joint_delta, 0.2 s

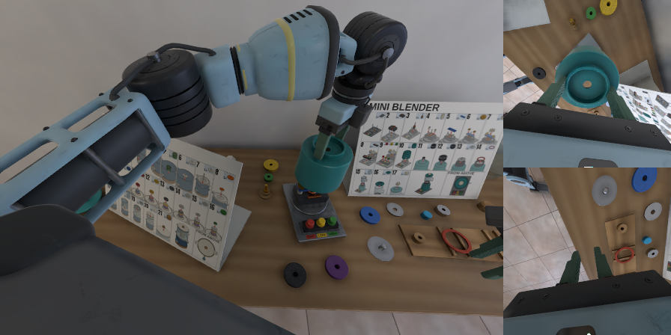R joints 115 66 -90 112 -92 88 -59, 465 -341 155, 0 0 -100, 97 26 0, 26. L joints 123 2 -83 61 -90 98 -56, 581 -9 250, 1 0 -100, 90 -43 0, 75. Torso joints 393. Base. Head 22 48. Camera 192 29 555, 62 25 -74, 37 -93 0

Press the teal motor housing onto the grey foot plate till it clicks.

L493497496500496493502490 B500500500
